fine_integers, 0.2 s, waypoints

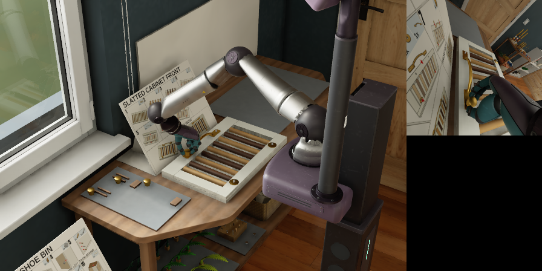R 592 -81 55, 0 0 -100, -49 -87 0, 18, tips 15 29 124, 23 63 125, 6 62 125, -10 43 56, -22 42 51. Base. Camera -540 1453 1382, 47 -69 -55, -83 -56 -1
59244,-8101,5513,30345,-7982,33,1845,1522,2920,12430,2345,6293,12530,622,6238,12472,-1022,4300,5604,-2184,4167,5066,0,0,0

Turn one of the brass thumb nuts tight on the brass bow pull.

59250,-8133,5547,30375,-7845,19,1816,1518,2811,12435,2355,6400,12530,518,6344,12472,-1058,4247,5586,-2141,4168,5054,-2,-6,0
